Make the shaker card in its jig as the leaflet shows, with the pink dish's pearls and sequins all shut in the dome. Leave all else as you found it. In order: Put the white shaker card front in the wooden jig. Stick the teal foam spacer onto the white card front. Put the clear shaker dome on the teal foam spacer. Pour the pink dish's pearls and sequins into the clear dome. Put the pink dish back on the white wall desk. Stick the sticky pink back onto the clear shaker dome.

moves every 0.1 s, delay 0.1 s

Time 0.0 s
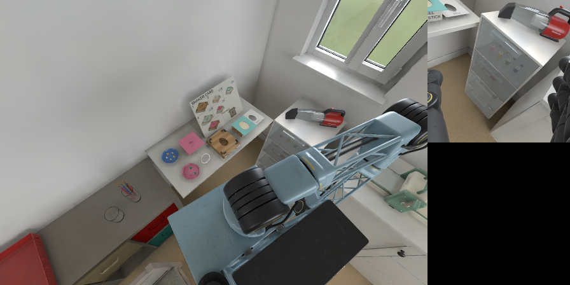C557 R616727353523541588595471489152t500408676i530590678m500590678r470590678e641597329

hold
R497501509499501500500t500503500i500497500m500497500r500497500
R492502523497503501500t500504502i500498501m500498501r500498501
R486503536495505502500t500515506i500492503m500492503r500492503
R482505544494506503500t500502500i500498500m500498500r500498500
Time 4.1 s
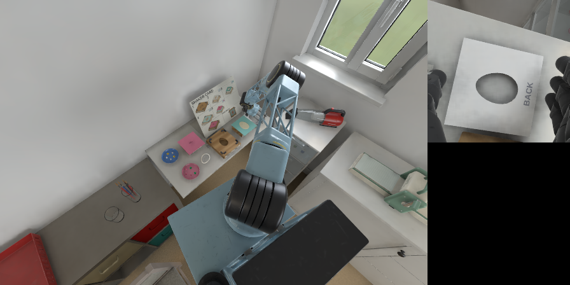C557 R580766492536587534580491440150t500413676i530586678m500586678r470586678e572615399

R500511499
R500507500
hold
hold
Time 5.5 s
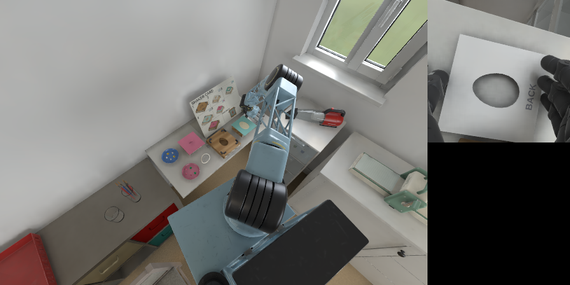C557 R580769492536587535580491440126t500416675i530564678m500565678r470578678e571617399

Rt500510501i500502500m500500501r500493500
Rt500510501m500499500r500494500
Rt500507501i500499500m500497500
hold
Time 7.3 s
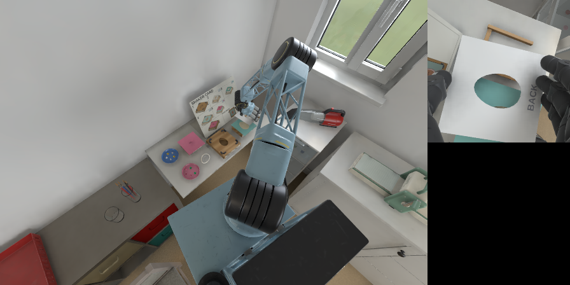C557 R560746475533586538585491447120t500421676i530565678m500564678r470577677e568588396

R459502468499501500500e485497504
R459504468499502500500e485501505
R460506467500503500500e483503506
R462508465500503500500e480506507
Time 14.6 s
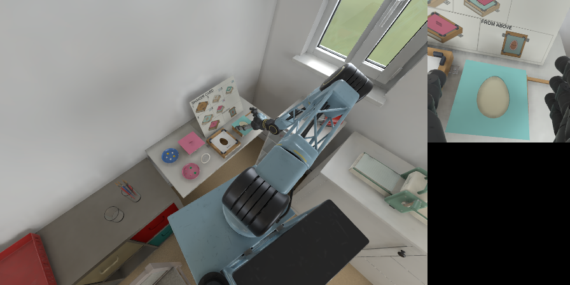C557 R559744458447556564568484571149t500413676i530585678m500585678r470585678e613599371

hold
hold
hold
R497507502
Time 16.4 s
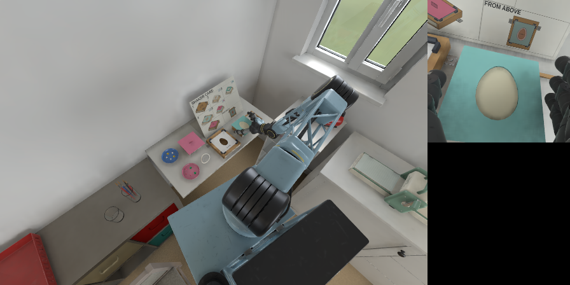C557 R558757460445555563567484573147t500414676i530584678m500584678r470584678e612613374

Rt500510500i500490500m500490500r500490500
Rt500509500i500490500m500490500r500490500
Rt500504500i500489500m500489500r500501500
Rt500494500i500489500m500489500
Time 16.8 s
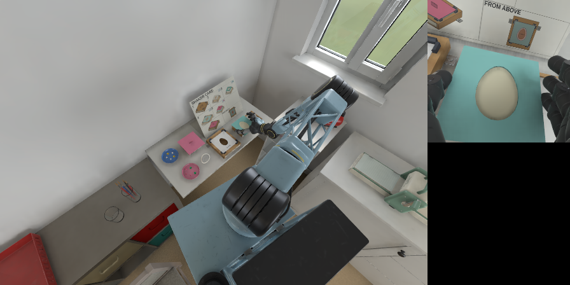C557 R558757460445555563567484573129t500421676i530574678m500574678r470576678e612613374

Ri500489500m500489500
Ri500489500m500489500
Rt500507501i500502500m500502500r500496501
Rt500506500i500501500m500501500r500498500
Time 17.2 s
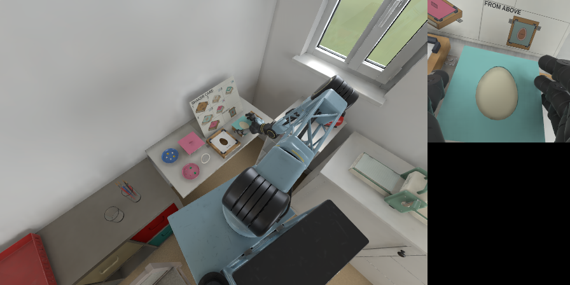C557 R558757460445555563567484573121t500416676i530561678m500561678r470578678e612613374

Rt500509500i500498500m500498500r500495500
Rt500503499i500496499m500496499r500501500
Ri500496500m500496500
Rt500505500i500501500m500501500r500497501
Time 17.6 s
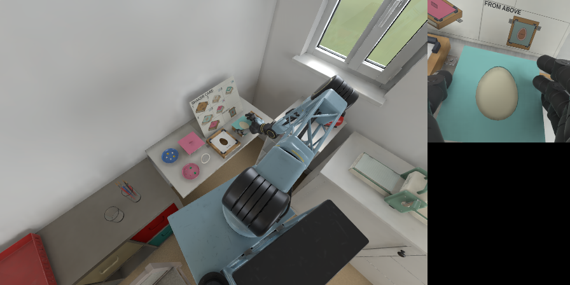C557 R558757460445555563567484573114t500422676i530559678m500559678r470577678e612613374

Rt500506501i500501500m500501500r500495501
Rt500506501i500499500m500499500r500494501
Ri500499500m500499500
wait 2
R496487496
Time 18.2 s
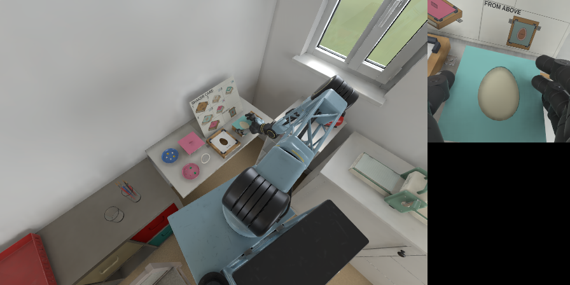C557 R558757460445555563567484573109t500425676i530558678m500558678r470577678e612613374

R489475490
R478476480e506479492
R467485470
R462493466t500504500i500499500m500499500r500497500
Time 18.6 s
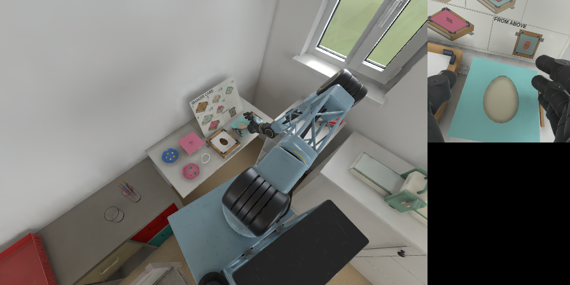C557 R551749454446556563567484572107t500428676i530558678m500558678r470574679e613605373

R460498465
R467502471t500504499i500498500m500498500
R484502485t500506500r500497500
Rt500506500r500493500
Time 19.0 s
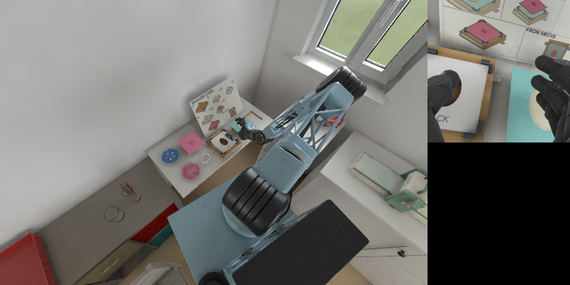C557 R536748440446555563567484572102t500432676i530557678m500557678r470571678e612603374

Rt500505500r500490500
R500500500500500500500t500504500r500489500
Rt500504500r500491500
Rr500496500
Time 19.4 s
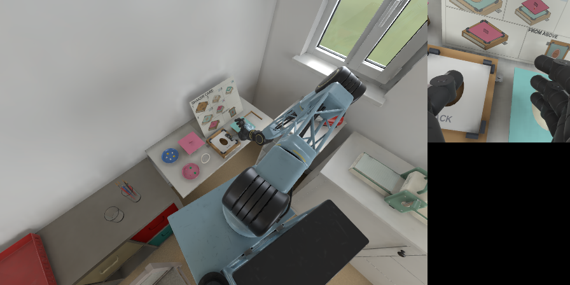C557 R536748440446555563567484572096t500437676i530557678m500557678r470560678e611603374

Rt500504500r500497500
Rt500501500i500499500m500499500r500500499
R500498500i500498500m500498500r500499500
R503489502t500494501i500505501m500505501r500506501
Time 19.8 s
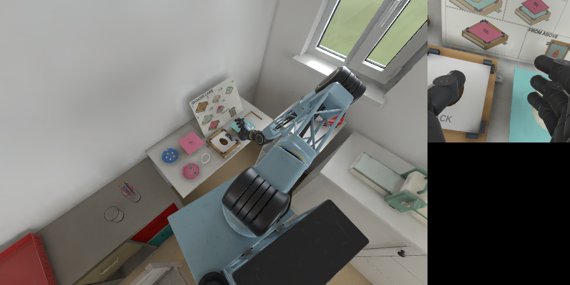C557 R536748440445555563567484572093t500440676i530556678m500556678r470557678e611603374

R508480505t500484502i500515502m500515502r500519502
R520482513500501500500t500473500i500528500m500528500r500523500
R531490522t500477499i500522499m500522499
R537499526500501500500i500516498m500516498r500514498
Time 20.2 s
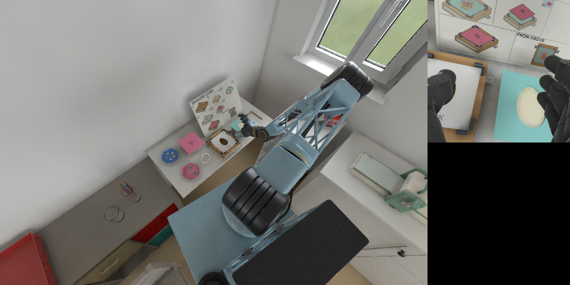C557 R542741445446555564568484572132t500421678i530576680m500576680r470576680e613597372

R536504525500502500500t500493499i500508499m500508499r500509499
R527510518t500496499
R518513512
R509510506t500499500
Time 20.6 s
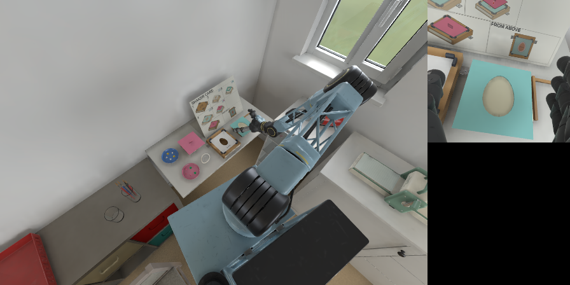C557 R556744454447556564569484571152t500411676i530588678m500588678r470588678e615599369

hold
hold
hold
R497505505
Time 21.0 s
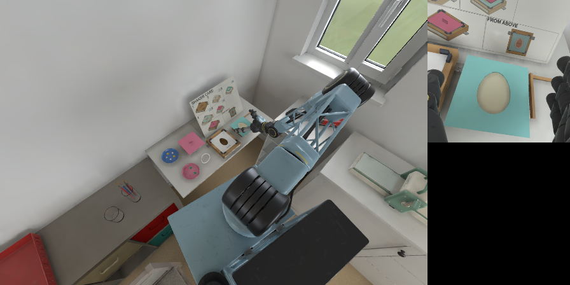C557 R557746455447555564569484570152t500410676i530588678m500588678r470588678e616602369

R495511509
R495515507
R497516504
R499514501e501516501
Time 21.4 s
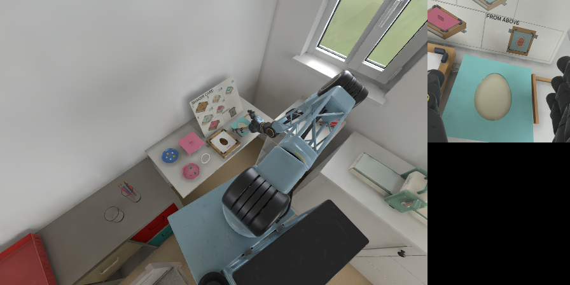C557 R556751457447556564569484571152t500410676i530588678m500588678r470588678e614606371

R500512500
R500510500
R500509500
R500505500
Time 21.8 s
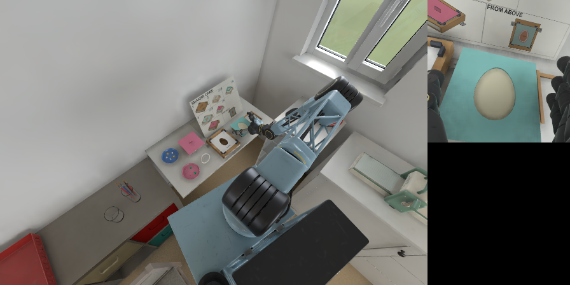C557 R555756458447555564569484571152t500410676i530588678m500588678r470588678e614612372

hold
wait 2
Rt500501500i500499500m500499500r500498500
Rt500505500i500495500m500495500r500495500
Rt500508500i500492500m500492500r500492500
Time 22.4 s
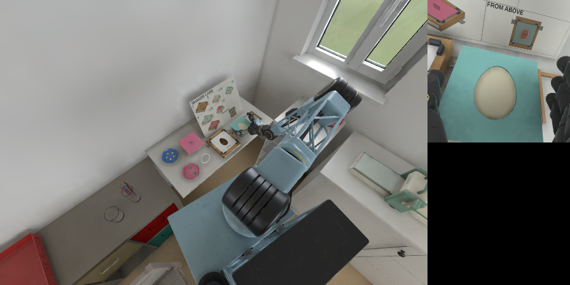C557 R555757458447556564569484570152t500411676i530587678m500587678r470586678e614613372

Rt500510500i500490500m500490500r500490500
Rt500509500i500490500m500490500r500489500
Rt500508500i500490500m500490500r500489500
Rt500503500i500489500m500490500r500501500
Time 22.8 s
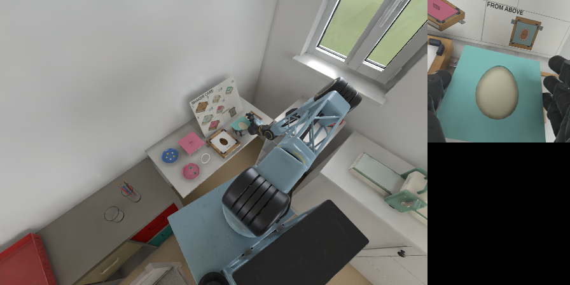C557 R555757458447555564569484570130t500421677i530575679m500575679r470576678e614613372

Rt500494499i500489499m500489499
Ri500489500m500489500
Ri500490500m500489500
Rt500507500i500501500m500501500r500496500
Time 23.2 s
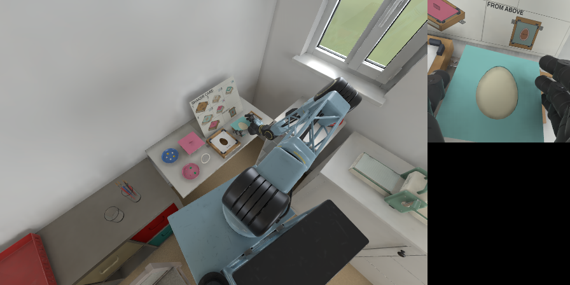C557 R555757458447556564569484570121t500417676i530562678m500562678r470578678e614613372

Rt500507500i500499500m500499500r500498500
Rt500509500i500497500m500498500r500499500
Rt500504500i500499500m500499500r500498501
Rt500504501r500496501
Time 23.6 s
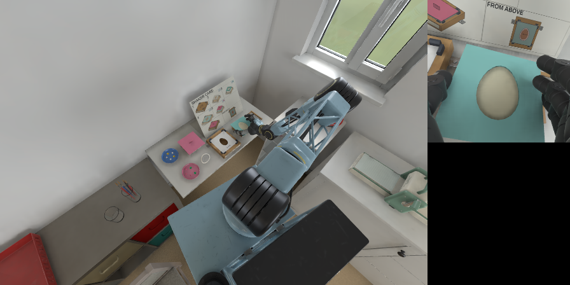C557 R555757458447556564569484570113t500423676i530559678m500559678r470578678e614613372

Rt500505501i500499500m500498500r500493501
hold
Rr500495501
hold
R499498499
R496487497
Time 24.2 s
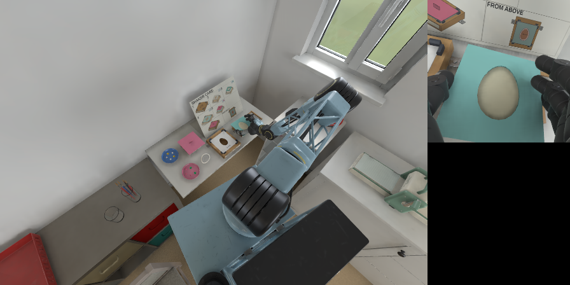C557 R555757458447556564569484570109t500425676i530558678m500557678r470577678e614613372

R491477492
R480478482500499500500
R470485472
R464492468
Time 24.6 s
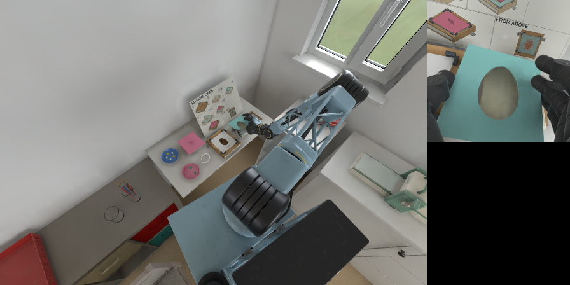C557 R549749452447556564569484571108t500425676i530558678m500557678r470577678e614606372

R463497467500499500500
R462503466
R463507467
R465512469500499500500t500504500i500498500m500499500r500494500
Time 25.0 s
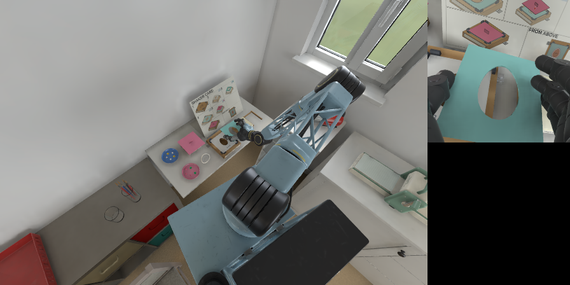C557 R533748438447556564568484571108t500426676i530558678m500557678r470576678e611603374

R469516472
R479520480500499501500e496525506
R488521489e499524503
R495513495500499500500e500514501
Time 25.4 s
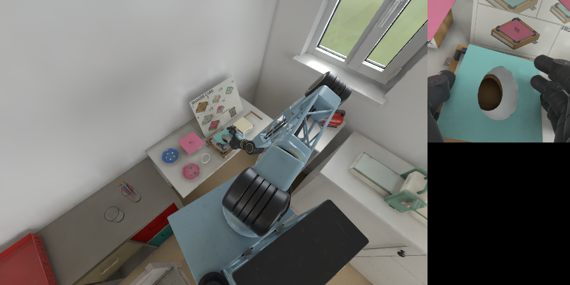C557 R522756427446555563568484572107t500427676i530556678m500557678r470575677e607612379

hold
R500500500
hold
hold
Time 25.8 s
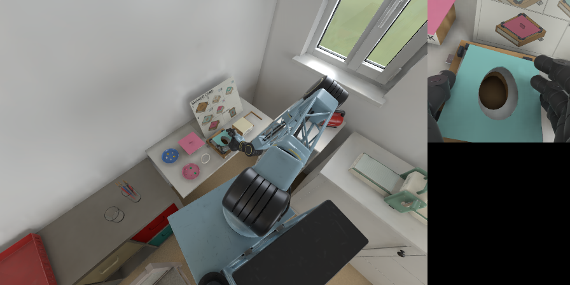C557 R521759427446555563567484572106t500427676i530556678m500557678r470574677e607616379

hold
R497502501500499500500
R494504503500497500500
R493505503500497500500
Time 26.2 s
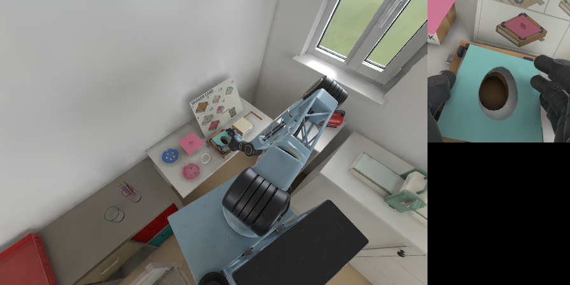C557 R520759427445555562566484573106t500427676i530556678m500557678r470574677e606616379

R495505503500497500500
R497506501
R499506500t500504500i500498500m500497500r500494501
hold
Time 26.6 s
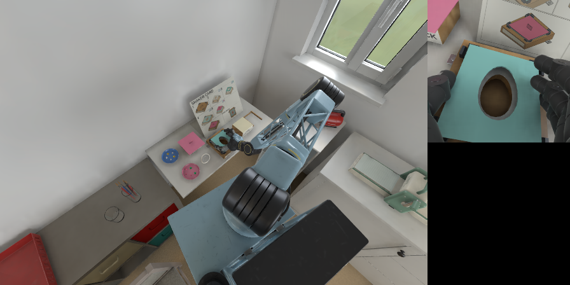C557 R518762428442555560563484576106t500427676i530556678m500556678r470574677e605619380

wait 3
Rt500501500r500498500
Rt500499500r500501500
Ri500501500m500501500
Rt500499500m500502500r500501500
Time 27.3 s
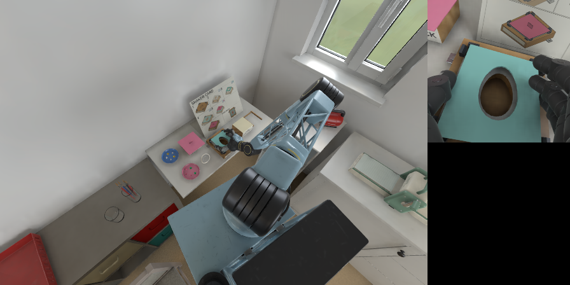C557 R518762428443555560564484575103t500428675i530554678m500554678r470573677e605619380

Rt500499500i500502500r500501500
Rt500498500i500503500m500502500r500502500
Rt500495500i500506500m500506500r500505500
Rt500494500i500512500m500512500r500507500
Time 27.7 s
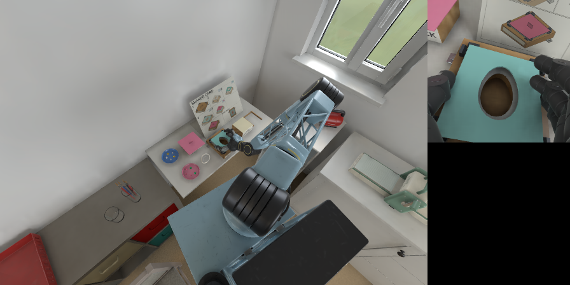C557 R518762428443555560564484575106t500426675i530557678m500556678r470576677e605619380

Rt500492500i500518500m500518500r500509500
Rt500491500i500518500m500519500r500508501
Rt500495501i500515500m500516500
Rt500496500r500504500
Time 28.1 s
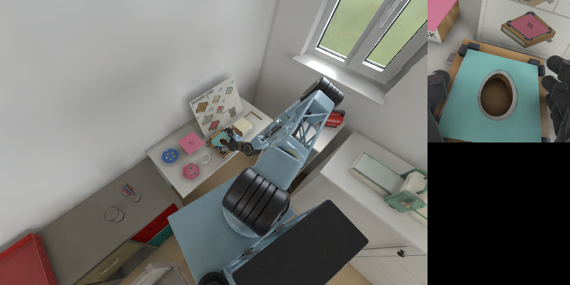C557 R518762428443555560564484575135t500417675i530576679m500576679r470587678e605619380

Rt500499500r500502500
Rr500501500
Rr500498500
Rr500497500
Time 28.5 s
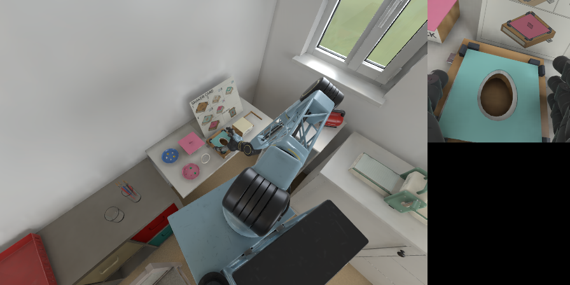C557 R518762428443555560564484575144t500416676i530582679m500583679r470589678e605619380

Rr500497500
Rr500498500
Rr500498500
R500498500t500503500i500498499m500498499r500497500
R500493500t500507501i500494500m500494500r500494500
R500491500t500510500i500491500m500491500r500492500
R500492500500500499500t500510500i500490500m500490500r500490500
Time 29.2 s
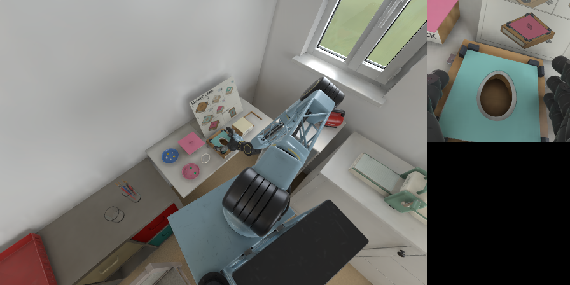C557 R518761428443555560564484575138t500418676i530579678m500580678r470582678e605618380

R500493501501499499500t500508500i500489500m500489500r500490500
R500494501502499499500t500506500i500489500m500489500r500489500
R500495500t500505500i500489500m500489500r500489500
R500496500501500499500t500506500i500489500m500489500r500489500
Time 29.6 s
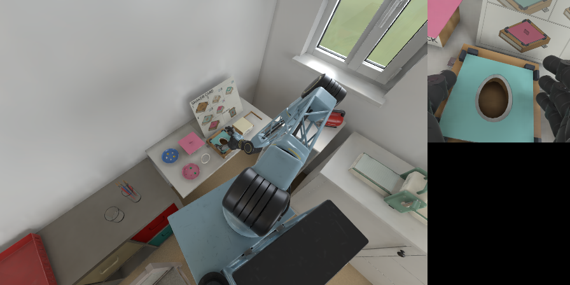C557 R518758428443555561563482576116t500428676i530567678m500567678r470569678e605615380

R500498500501499498500t500507500i500489500m500489500r500489500
R500501500501499498500t500508500i500488500m500488500r500488500
R500503501t500509500i500488500m500488500r500488500
R501503501501500499500t500510500i500495500m500495500r500489500
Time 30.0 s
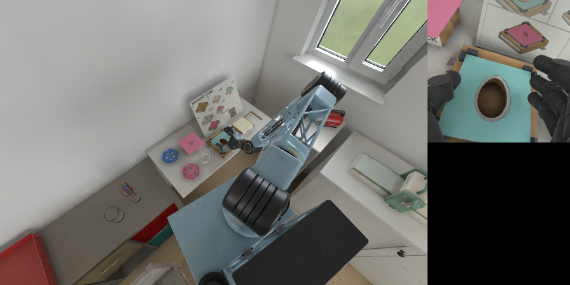C557 R518757429444556561562479576092t500436676i530551678m500552678r470554678e604614381

R501503500502499499500t500510500i500495500m500495500r500495500
R500503500502499499500t500510500m500497500r500496500
R500502500501500499500t500510500
R500502500t500502500i500498500m500498500r500497500
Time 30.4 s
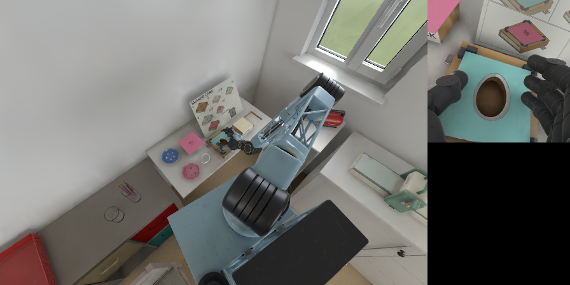C557 R519759429444555562561477576076t500447676i530545678m500546678r470546678e603615382

R500503500t500511498i500493499m500492499r500492499
R500504500t500502500i500499500m500499500r500499500
R500504500t500504500i500499500m500499500r500499500
R500504500t500499500i500503500m500503500r500503500
